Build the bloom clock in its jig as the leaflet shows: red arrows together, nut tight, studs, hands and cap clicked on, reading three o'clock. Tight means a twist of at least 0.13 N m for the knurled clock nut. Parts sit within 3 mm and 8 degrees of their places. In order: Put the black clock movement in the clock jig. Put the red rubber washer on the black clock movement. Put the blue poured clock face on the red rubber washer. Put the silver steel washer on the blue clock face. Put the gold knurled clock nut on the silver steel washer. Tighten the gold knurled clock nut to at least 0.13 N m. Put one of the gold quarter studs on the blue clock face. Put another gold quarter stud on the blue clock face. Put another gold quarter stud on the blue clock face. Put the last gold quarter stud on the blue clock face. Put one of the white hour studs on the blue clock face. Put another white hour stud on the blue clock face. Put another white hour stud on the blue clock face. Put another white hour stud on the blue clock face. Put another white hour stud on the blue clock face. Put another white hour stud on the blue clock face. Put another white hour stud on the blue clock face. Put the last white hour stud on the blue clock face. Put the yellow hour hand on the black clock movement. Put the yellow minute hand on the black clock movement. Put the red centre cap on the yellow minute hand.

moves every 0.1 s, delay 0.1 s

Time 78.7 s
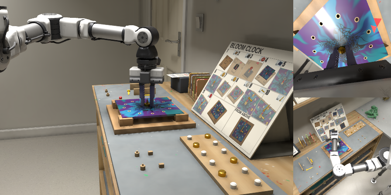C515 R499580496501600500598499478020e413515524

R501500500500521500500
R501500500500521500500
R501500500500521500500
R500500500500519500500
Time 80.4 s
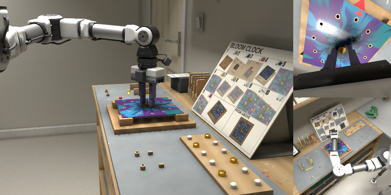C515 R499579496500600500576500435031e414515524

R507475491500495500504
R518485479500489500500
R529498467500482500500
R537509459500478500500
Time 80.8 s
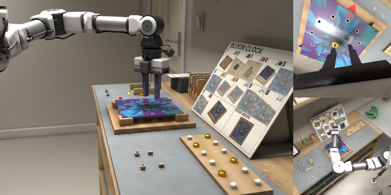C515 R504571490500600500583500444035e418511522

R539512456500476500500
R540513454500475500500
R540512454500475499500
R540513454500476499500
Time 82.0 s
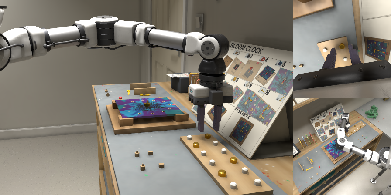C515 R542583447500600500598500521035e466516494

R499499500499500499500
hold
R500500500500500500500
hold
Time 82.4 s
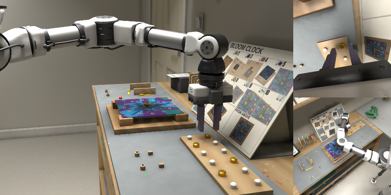C515 R542583447501600500598500522035e465516494

hold
R500505501500499500493
R499511502
R499513502
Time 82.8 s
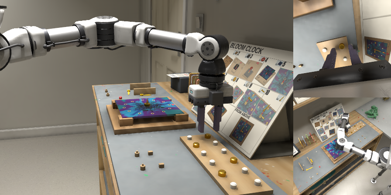C515 R542584447500600500598500522034e466517494

R500511501
R500507500
R500503500500500500472
hold
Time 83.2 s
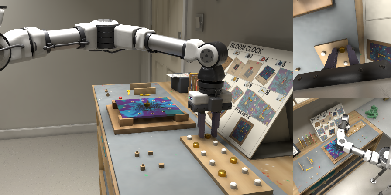C515 R542588447500600500597500522021e466519494

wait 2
R500499500
R500494499
R499488501
R491483507
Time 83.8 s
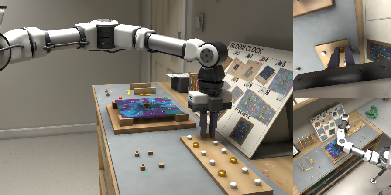C515 R542587447500600500597500522016e466519494

R480480515
R466482526
R455486535
R448489540
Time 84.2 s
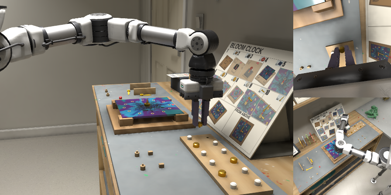C515 R535580453501600500597499522016e458514501

R447490540
R450494537
R456497533
R467502525
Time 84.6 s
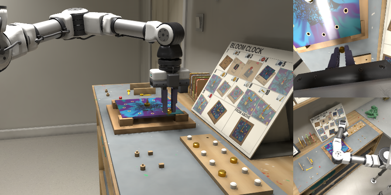C515 R514576469501600500597499522016e436510516

R479504516
R490504507
hold
R500500501
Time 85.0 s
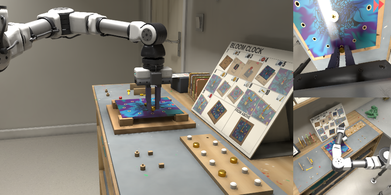C515 R504577477500600500597500522016e425510520

hold
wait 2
R500501500
R500503500
R499504500
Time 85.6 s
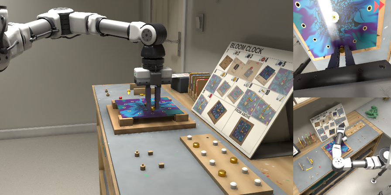C515 R504577477500600500597500522016e425510520

R500505500
R500506500
R500506500
R500506500
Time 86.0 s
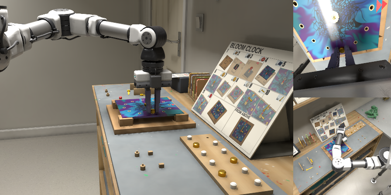C515 R503579477500600500597500522016e425511520

R500505500
R500505500
R500500500
hold
hold
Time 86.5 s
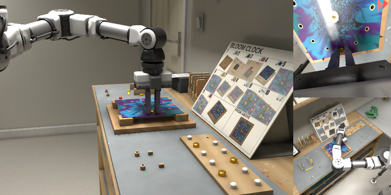C515 R503580477500600500597500522016e425511520

hold
hold
hold
R500500500500500500514
R500500500500500500512
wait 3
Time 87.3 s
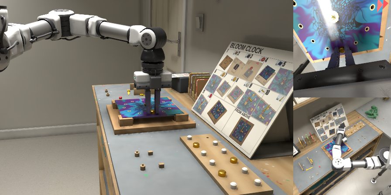C515 R503580477500600500597500522018e425511520

hold
R500498500
R500493500
R503488496500500500508
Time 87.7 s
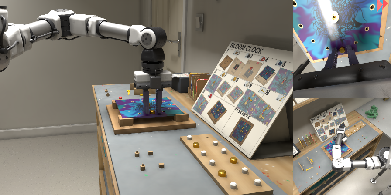C515 R503579477500600500597500522028e425511520

R510487485
R518493470
R528502456
R534509446
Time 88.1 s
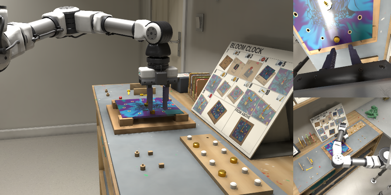C515 R509575469500600500597500522036e431509518

R536513442
R535513442
R534512445
R530510452
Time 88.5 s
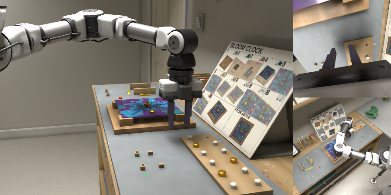C515 R523580445499600500597501522036e453511505

R522507465
R513504480
R506502492
hold
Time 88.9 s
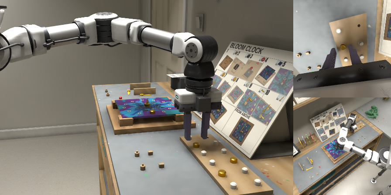C515 R531583432500600500597500522036e466514493

hold
hold
R500504500500501500492
R500510500
R500512500
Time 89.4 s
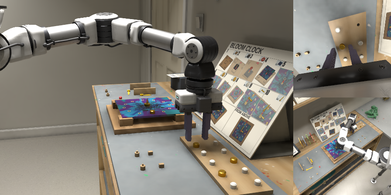C515 R532584432500600500598500522036e466514493

R500510501
R500506500
R500503500500500500473
hold
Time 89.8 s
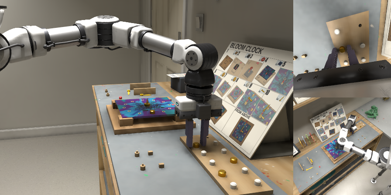C515 R532588432500600500598500521028e466516493

hold
hold
R500499500
R500494500
R500488502
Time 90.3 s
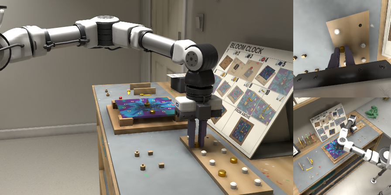C515 R531588432500600500598500521016e466516493

R498483511
R495481522
R493484537
R491488551
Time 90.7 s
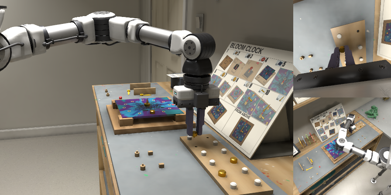C515 R530581438500600500598500521016e464513496

R489491559
R488491560
R488492560
R489494561
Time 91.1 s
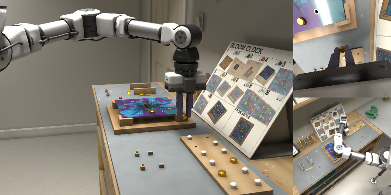C515 R526577462500600500598500521016e450511507

R489497562
R489499561
R490500556
R491500548
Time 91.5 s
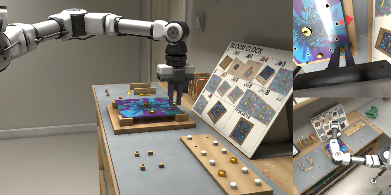C515 R521576488500600500598500521016e437511515

R493502534
R496504521
R499503510
hold
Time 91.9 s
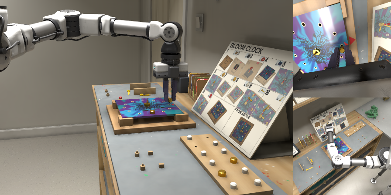C515 R519577501500600500598500521016e431512518

R500500500
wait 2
R500502500
R500503499
R500505499
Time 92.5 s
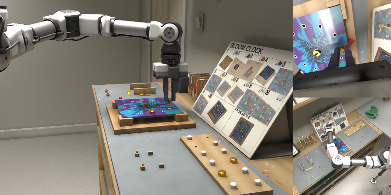C515 R519577501500600500598500521016e431512518

R500506500
R500506500
R500505500
R500506500
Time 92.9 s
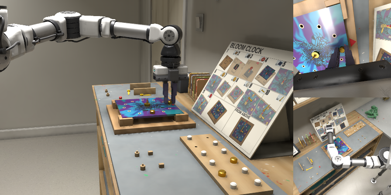C515 R519579501500600500598500521016e431513519

R500505500
R500500500
hold
hold
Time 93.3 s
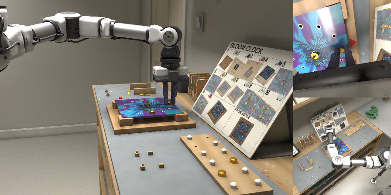C515 R519580501500600500598500521016e431513519

hold
hold
hold
R500500500500500500514
R500500500500500500511
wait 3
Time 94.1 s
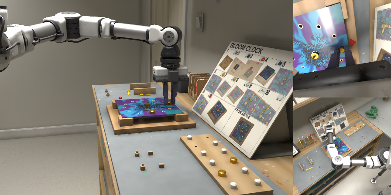C515 R519580501500600500598500521016e431513519

hold
R500499500
R500494500
R501488497500500500509
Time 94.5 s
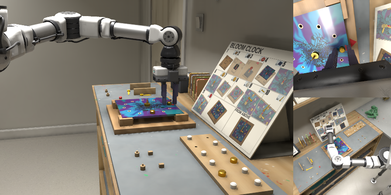C515 R519580501500600500598500521027e431513519

R505486486
R511488471
R516496455
R520503443
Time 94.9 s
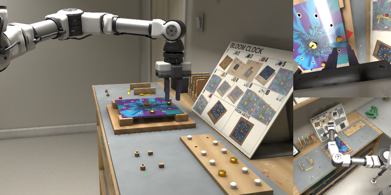C515 R522574493500600500598500522029e434511517

R522507437
R523507435
R523507435
R523507435
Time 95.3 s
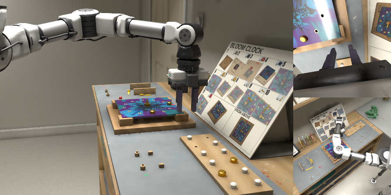C515 R531577466500600500598500521036e449511508

R523508435500500499500
R523507435
R522507435
R522507436
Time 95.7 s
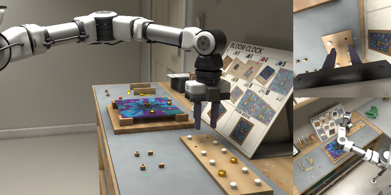C515 R540580439500600500598500522036e465513494

R521507440
R519505447
R514504460
R509503473
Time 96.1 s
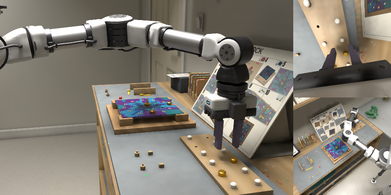C515 R549583416500600501598500522036e478516474

R505502487
hold
hold
R500500500500500500492
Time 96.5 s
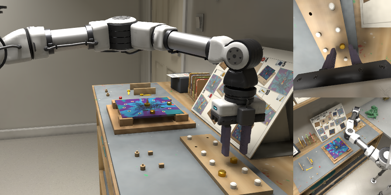C515 R550583411500600500598500522036e481517468

R500504500
R500510501
R501512501
R501510501499500500500
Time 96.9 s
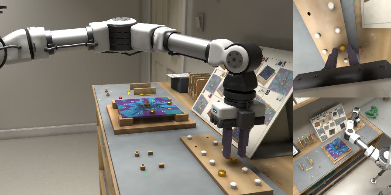C515 R550586411500600501598500522028e481518468

R500506500
R500503500500500500473
hold
hold
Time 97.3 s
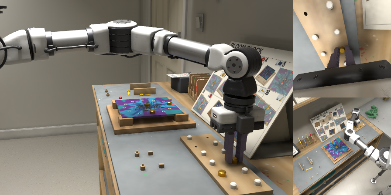C515 R550588411500600500598500522016e481519468

hold
R500499500
R500494500
R498488502
R491483510
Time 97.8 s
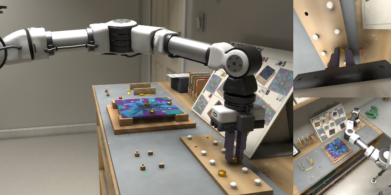C515 R550587411500600500598500522016e481519468

R482482521
R471486535
R461490544
R456493550
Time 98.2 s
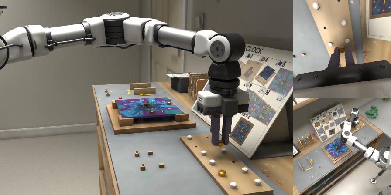C515 R542580421501600500598499522016e476514478

R454493552
R454493553
R454493552
R455493552
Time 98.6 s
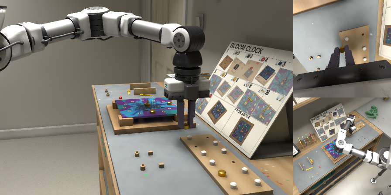C515 R523577443501600500598499522016e458510500

R454493552
R454493553
R454494553
R454498553e435502523
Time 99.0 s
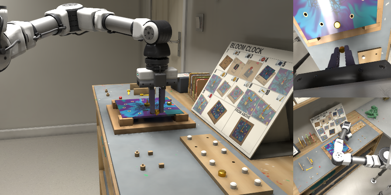C515 R504574464501600500598499522016e434506516

R455502552
R458505548
R463506542
R473506531
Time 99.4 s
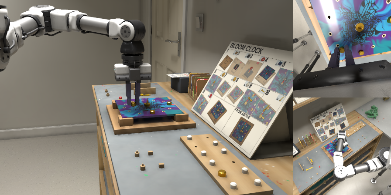C515 R486575485501600500598499522016e408508524

R483507520
R492505510
hold
hold
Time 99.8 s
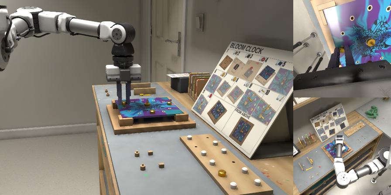C515 R480577492500600500598500522016e396509524

hold
R501501500
R501502500
R501504500
R500505500
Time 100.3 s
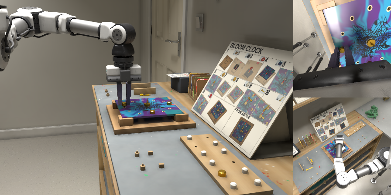C515 R480578492500600500598500522016e396509525

R500506500
R500506500
R500506500
R500505500
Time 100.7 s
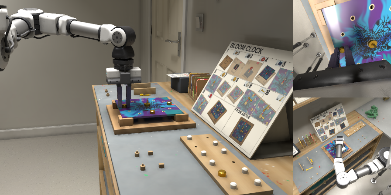C515 R480580492500600500598500522016e396510525

R500500500
hold
hold
hold
hold
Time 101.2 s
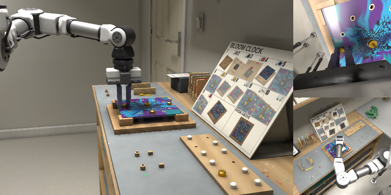C515 R480580492500600500598500522016e396510525

hold
R501500500500500500514
R501500500500500500512
hold
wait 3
